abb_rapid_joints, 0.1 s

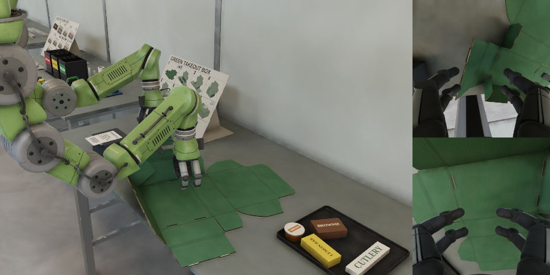R joints -19 13 20 87 103 165 39, 507 -55 893, 2 -1 -100, 11 99 -1, 52, tips 18 -35 136, 18 32 132, -18 32 133, -18 -32 131. L joints 7 -18 81 50 131 150 -135, 488 197 947, 0 -22 -98, 32 -92 20, 80, tips 18 48 147, 18 -48 146, -18 -48 147, -18 48 147. Torso joints 726. Base. Camera 151 -1023 1522, 36 83 -42, 92 -39 1
T_ROB_R: MoveAbsJ [-19.0,13.3,19.5,86.5,103.3,165.3,39.3], vmax, fine, tool0;
T_ROB_R: g_MoveTo 51.6;
T_ROB_R: Set_thumb [18.2,-35.4,135.7];
T_ROB_R: Set_index [18.4,32.2,131.9];
T_ROB_R: Set_middle [-18.4,32.5,132.6];
T_ROB_R: Set_ring [-18.4,-31.5,131.1];
T_ROB_L: MoveAbsJ [7.4,-18.1,81.0,49.9,131.3,150.4,-135.3], vmax, fine, tool0;
T_ROB_L: g_MoveTo 79.8;
T_ROB_L: Set_thumb [18.4,47.8,146.6];
T_ROB_L: Set_index [18.4,-48.0,146.5];
T_ROB_L: Set_middle [-18.4,-48.0,146.6];
T_ROB_L: Set_ring [-18.4,47.9,146.6];
Set_torso [726.3];
Set_base [0.0,0.0,0.0];

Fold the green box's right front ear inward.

T_ROB_R: MoveAbsJ [-18.8,11.3,22.8,85.6,103.5,165.2,41.2], vmax, fine, tool0;
T_ROB_R: g_MoveTo 49.1;
T_ROB_R: Set_thumb [18.2,-33.4,132.7];
T_ROB_R: Set_index [18.4,30.8,130.1];
T_ROB_R: Set_middle [-18.4,31.3,130.1];
T_ROB_R: Set_ring [-18.4,-30.6,130.3];
T_ROB_L: MoveAbsJ [6.1,-18.2,80.8,50.2,130.6,150.0,-128.5], vmax, fine, tool0;
T_ROB_L: g_MoveTo 80.0;
T_ROB_L: Set_thumb [18.4,47.9,146.6];
T_ROB_L: Set_index [18.4,-48.2,146.5];
T_ROB_L: Set_middle [-18.4,-48.3,147.2];
T_ROB_L: Set_ring [-18.4,47.4,146.3];
Set_torso [728.1];
Set_base [-0.1,0.0,0.0];
